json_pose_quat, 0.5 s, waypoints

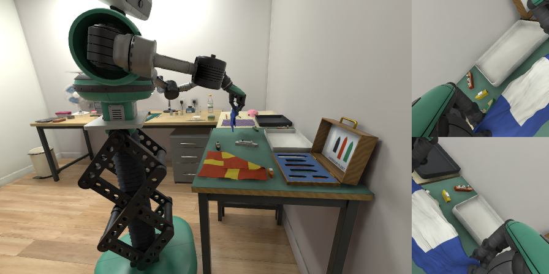R 530 111 176, 2 -1 -100, 100 -6 2, 0, tips 20 36 123, 24 48 125, 5 40 122, -10 43 56, -22 42 51. L 590 298 178, 1 0 -100, -85 52 -1, 0, tips 16 -34 123, 23 -47 125, 6 -47 122, -10 -43 56, -22 -42 51. Base. Camera 166 -821 347, 18 94 -30, 98 -20 -4
{"right": {"position": [0.530, 0.111, 0.176], "rotation": [0.011, 0.728, 0.686, 0.006], "gripper": 0.000, "thumb": [0.020, 0.036, 0.123], "index": [0.024, 0.048, 0.125], "middle": [0.005, 0.040, 0.122], "ring": [-0.010, 0.043, 0.056], "little": [-0.022, 0.042, 0.051]}, "left": {"position": [0.590, 0.298, 0.178], "rotation": [0.005, -0.490, 0.872, -0.003], "gripper": 0.000, "thumb": [0.016, -0.034, 0.123], "index": [0.023, -0.047, 0.125], "middle": [0.006, -0.047, 0.122], "ring": [-0.010, -0.043, 0.056], "little": [-0.022, -0.042, 0.051]}, "base": [0.000, 0.000, 0.000]}

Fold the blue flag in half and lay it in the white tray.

{"right": {"position": [0.532, 0.116, 0.174], "rotation": [0.012, 0.727, 0.686, 0.002], "thumb": [0.019, 0.066, 0.108], "index": [0.018, 0.030, 0.116], "middle": [0.004, 0.030, 0.115], "ring": [-0.010, 0.043, 0.055], "little": [-0.021, 0.041, 0.052]}, "left": {"position": [0.593, 0.303, 0.175], "rotation": [0.002, -0.490, 0.872, -0.005], "thumb": [0.019, -0.067, 0.107], "index": [0.018, -0.030, 0.116], "middle": [0.004, -0.036, 0.115], "little": [-0.021, -0.041, 0.051]}, "base": [0.064, 0.099, -0.207]}
